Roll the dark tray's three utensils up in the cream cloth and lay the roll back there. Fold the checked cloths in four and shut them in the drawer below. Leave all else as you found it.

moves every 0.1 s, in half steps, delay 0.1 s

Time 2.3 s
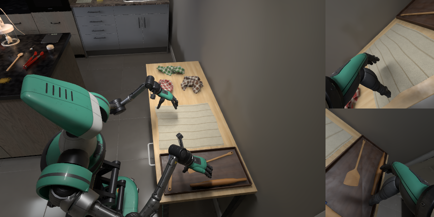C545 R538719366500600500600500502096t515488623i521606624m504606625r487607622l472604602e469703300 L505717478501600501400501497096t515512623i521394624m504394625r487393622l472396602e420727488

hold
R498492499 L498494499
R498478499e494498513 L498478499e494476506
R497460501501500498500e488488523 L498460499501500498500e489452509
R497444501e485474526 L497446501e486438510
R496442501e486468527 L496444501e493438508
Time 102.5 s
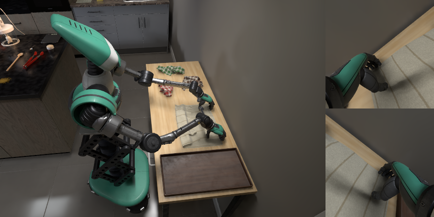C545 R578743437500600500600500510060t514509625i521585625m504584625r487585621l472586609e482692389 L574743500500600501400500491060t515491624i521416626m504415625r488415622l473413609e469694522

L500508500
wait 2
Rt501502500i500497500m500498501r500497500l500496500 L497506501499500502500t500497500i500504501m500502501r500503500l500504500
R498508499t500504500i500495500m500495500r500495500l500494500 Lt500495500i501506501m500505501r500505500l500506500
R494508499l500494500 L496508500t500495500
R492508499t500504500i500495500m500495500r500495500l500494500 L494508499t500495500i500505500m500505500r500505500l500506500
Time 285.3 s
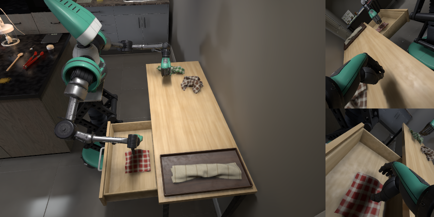C545 R453753422500600497496503600076t515501624i521592625m504592625r487592622l472594607e377687404 L500724578500600500505500600000t514458623i522449626m504450625r488449622l472447609e425685620

R499538480504488500500
R499538484502494498500
R499540486
R499542488500500500500
R499544488
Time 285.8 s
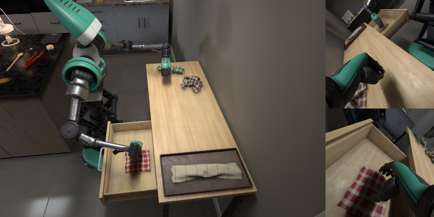C545 R453764418500600500489500599076t515501624i521592625m504592625r487592622l472594607e382689404 L500724578500600500505500600000t514458623i522449626m504450625r488449622l472447609e425685620

R502544492
R500536494
R500524496
R498512498
hold
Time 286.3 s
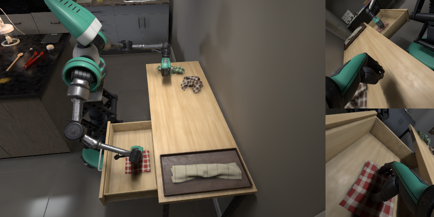C545 R453773416500600500489500599076t515501624i521592625m504592625r487592622l472594607e385693406 L500724578500600500505500600000t514458623i522449626m504450625r488449622l472447609e425685620

R500500500
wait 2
R500500500
R500502500
R500504500
R500504500
R500504500
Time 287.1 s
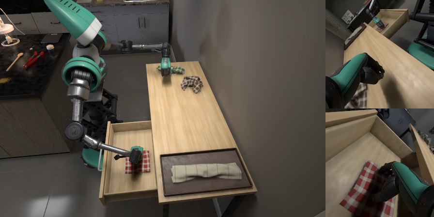C545 R454774416500600500489500599076t515501624i521592625m504592625r487592622l472594607e386693407 L500724578500600500505500600000t514458623i522449626m504450625r488449622l472447609e425685620

hold
hold
R500502500
hold
R500502500
hold
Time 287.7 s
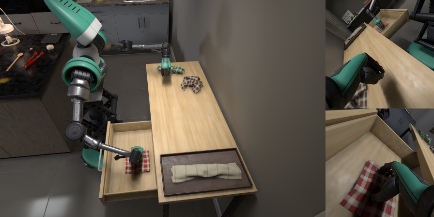C545 R454774416500600500489500599076t515501624i521592625m504592625r487592622l472594607e386693407 L500724578500600500505500600000t514458623i522449626m504450625r488449622l472447609e425685620

R498502500
hold
R500502500
Rt501500500
R500504500
hold
hold
Ri499501500
hold
Rm500501500
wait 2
R500486500i501501500m500501501
R500470500
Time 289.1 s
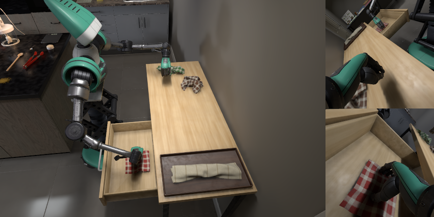C545 R454775416500600500489500599076t515502624i520592625m504592625r487592622l472594607e386694407 L500724578500600500505500600000t514458623i522449626m504450625r488449622l472447609e425685620

R500450500
R500440502m500499500
R500438502500506500500t499500500i500499500
R500440504500510500500
R501442510500516500500
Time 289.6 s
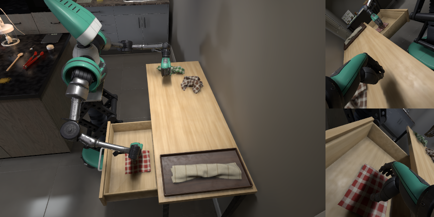C545 R454763416501600500491500600076t516501624i521593626m504593626r487592622l472594607e382688404 L500724578500600500505500600000t514458623i522449626m504450625r488449622l472447609e425685620

R501444518502518500500
R501446526502520502500
R504448532500520502500e474504507
R504450538500520500500
R504450546500520500500
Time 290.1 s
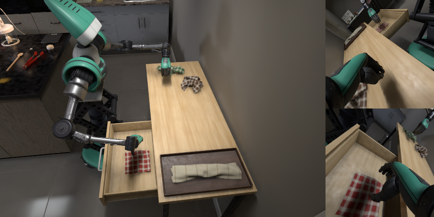C545 R454748421500600500507500600076t515501624i521592625m504593626r487592622l472594607e375686404 L500724578500600500505500600000t514458623i522449626m504450625r488449622l472447609e425685620

R505452552500520500500
R507454558500518500500
R507456562502518500500
R507460564502518500500
R507468554500516500500
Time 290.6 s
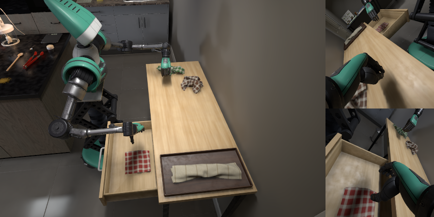C545 R455736435500600500524500597076t515501624i521592625m504593626r487592622l472594607e370687405 L500724578500600500505500600000t514458623i522449626m504450625r488449622l472447609e425685620

R504478540500512500500
R501488522
hold
hold
hold
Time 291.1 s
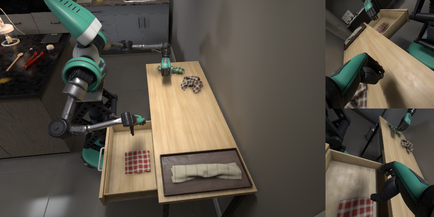C545 R456731444500600500532500595076t515501624i521592625m504593626r487592622l472594607e370687406 L500724578500600500505500600000t514458623i522449626m504450625r488449622l472447609e425685620

hold
L504500498500494500500t500499499i500502499
L508500494500486500500t500506501i500495501m500493501r499493501l499493501
L511500487498476500500t500519501i501482501m499481501r499483501l499482502
L513498485498470498500t500525501i501471501m500473500r500473501l499476501
L515498485498468498500t500523500i499479500r501481499l501481500
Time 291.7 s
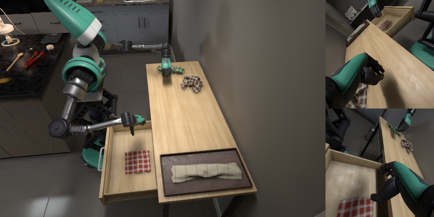C545 R456731444500600500532500595076t515501624i521592625m504593626r487592622l472594607e369687406 L501724577500600500499500600000t514460624i522447626m504447626r487446622l471444610e424686620

L515500485498468500500t501513500i498487498m501487499r501490499l501491499
L515500485498468500500r500495499l502494498
L517502485498470498500l501496499
L517502485498470498500i500499500
L517500485498468498500
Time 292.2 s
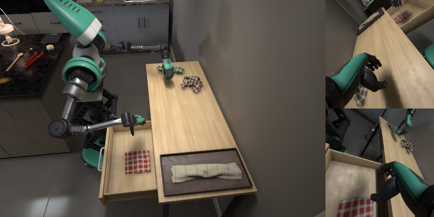C545 R456731444500600500532500595076t515501624i521592625m504593626r487592622l472594607e369687406 L506724573501600498468502595049t515486624i521421625m504421625r488421622l472420609e422688621

L517500485498468500500
L517500487500468500500
L517500485500468498500
L519500485498468498500
L519502487498470498500
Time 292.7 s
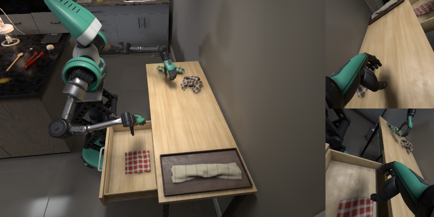C545 R456731444500600500532500595076t515501624i521592625m504593626r487592622l472594607e369687406 L510724570502600498445503584050t515486625i521421625m504421625r488420622l472418609e421690620

L519502487498470500500
L519502487498468500500
L519500487500468498500
L519502487500468498500
L519502487500468498500
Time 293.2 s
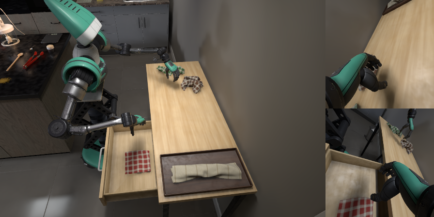C545 R456731444500600500532500595076t515501624i521592625m504593626r487592622l472594607e369687406 L516725567504600497422505563050t515486625i521421625m504421625r488420622l472418609e421692618

L519506489500468498500
L521506489500468498500
L521506487500468498500e513502481
L523506489500470498500
L523508489500470498500
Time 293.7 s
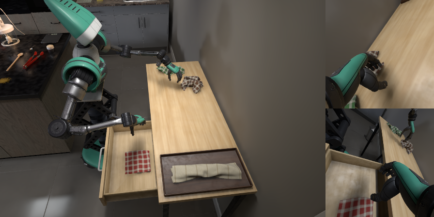C545 R456731444500600500532500595076t515501624i521592625m504593626r487592622l472594607e369687406 L521726563506600498408506538050t515486625i521421625m504421625r488420622l472418609e423693614

L523508489500468498500
L523508487500468498500
L523510489502468500500
L523512489502468500500
L523512489500468498500
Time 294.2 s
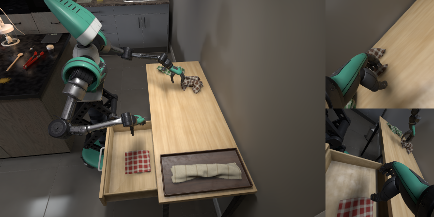C545 R456731444500600500532500595076t515501624i521592625m504593626r487592622l472594607e369687406 L527728561507600499401507514050t515486625i521421625m504421625r488420622l472418609e427694606

L523512489500468498500
L524512491500470498500
L520510491500476498500
L514506493500484498500
L508502498502492498500
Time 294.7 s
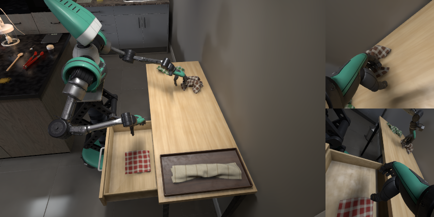C545 R456731444500600500532500595076t515501624i521592625m504593626r487592622l472594607e369687406 L534732558508600501402508484050t515486625i521421625m504421625r488420622l472418609e432694597

L502500502502496500500
hold
hold
L506504502500508502500
L514506503498516504500
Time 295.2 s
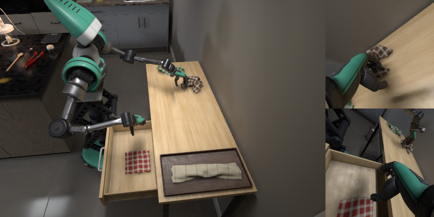C545 R456731444500600500532500595076t515501624i521592625m504593626r487592622l472594607e369687406 L535732558508600502402509480050t515486625i521421625m504421625r488420622l472418609e432694595

L522510507498524506500
L524514507498528508500
L522518507500530508500
L518520505500530506500
R500500500 L514524501498522504500
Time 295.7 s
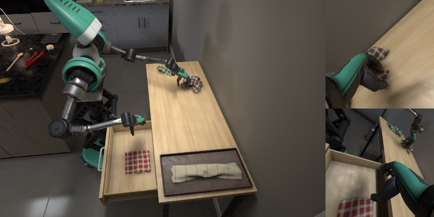C545 R456731444500600500532500595076t515501624i521592625m504593626r487592622l472594607e369687406 L539735559503600500400503498050t515486625i521421625m504421625r488420622l472418609e436690593

L510528499498514502500
L504526500
L502520500
hold
hold
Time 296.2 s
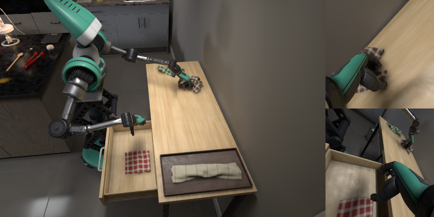C545 R456731444500600500532500595076t515501624i521592625m504593626r487592622l472594607e370687406 L541742560500600499401500512050t515486625i521421625m504421625r488420622l472418609e437689590

hold
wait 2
L500502500
L500506500
L498506500
L498506500
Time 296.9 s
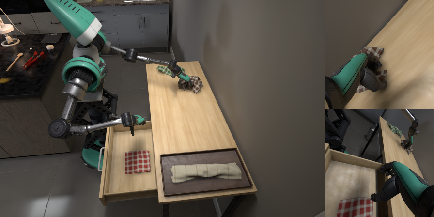C545 R456731444500600500532500595076t515501624i521592625m504593626r487592622l472594607e370687406 L542743560500600499401500512050t515486625i521421625m504421625r488420622l472418609e437689590

hold
L500506502
Lt500501500
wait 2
Lt500495500i500505500m500504500r500505500l500504500
L500508500
Lm500505500r500505500l500504500
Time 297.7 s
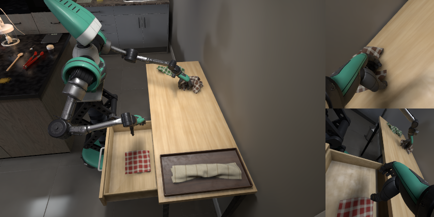C545 R456731444500600500532500595076t515501624i521592625m504593626r487592622l472594607e370687406 L542743560500600499401501512049t515486624i521421625m504421625r488421622l472419609e437689589

Li500505500m500504500r500505500l500504500
L500506502t500495500i500505500m500504500r500505500l500504500
Lt500495500i500505500m500504500r500505500l500504500
Lt500495500i500505500m500504500r500505500l500504500
Lt500494500i500505500m500504500r500505500l500505500
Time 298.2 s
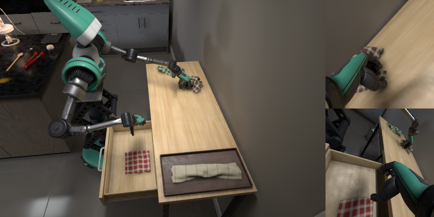C545 R456731444500600500532500595076t515501624i521592625m504593626r487592622l472594607e370687406 L542743560500600499401500512040t515483625i521428625m504429625r488430622l472426609e437689589

Lt500494500i500505500m500504501r500506500l500505500
Lt500493500i500505500m500504501r500506500l500505500
L500508500t500493500i500505500m500505500r500506500l500505500
Lt500492500i500505500m500506500r500506500l500506500
Lt500492500i500506500m500506500r500506500l500506500
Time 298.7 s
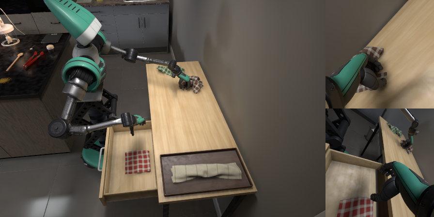C545 R456731444500600500532500595076t515501624i521592625m504593626r487592622l472594607e370687406 L542743560500600499401500512029t515479625i521435626m504435626r488438622l472433609e437689589

L500506502t500490499i500506500m500505500r500506500l500506500
Lt500489499i500506500m500506500r500506500l500506500
Lt500490499i500506500m500506500r500506500l501506500
Lt500492500i500506500m500506500r500506500l501506500
Lt500492499i500506499m500506499r500506499l500506500
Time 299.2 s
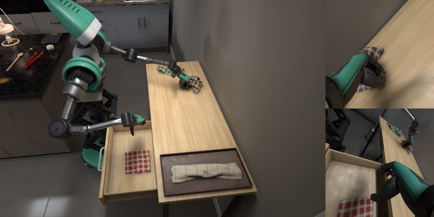C545 R456731444500600500532500595076t515501624i521592625m504593626r487592622l472594607e370687406 L541743560500600499401500512012t515471625i521444626m504444626r487447622l472442610e437689590

Lt500491499i500506499m500506499l500506500
Lt500491499i500506499m500506500l500505500
Lt500492499m500505500r500501500
Lt501491499
Lt501489497i499503499m500503498
